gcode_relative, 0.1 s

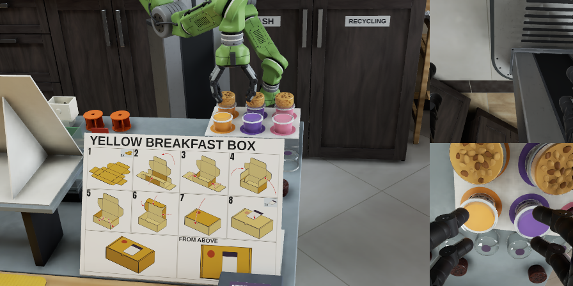R 419 -185 935, 6 -5 -100, 56 83 -1, 63, tips 18 -40 146, 18 39 146, -18 40 147, -18 -40 147. L 76 189 598, -25 0 -97, 0 -100 0, 126, tips 18 74 147, 18 -74 147, -18 -74 147, -18 74 147. Base. Camera 1596 -1004 1604, -73 47 -50, 56 83 -5

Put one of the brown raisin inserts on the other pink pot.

T1 G91 G1 X19.6 Y-13.3 Z-3.3 A-0.1 B0.1 C3.0 S63.2
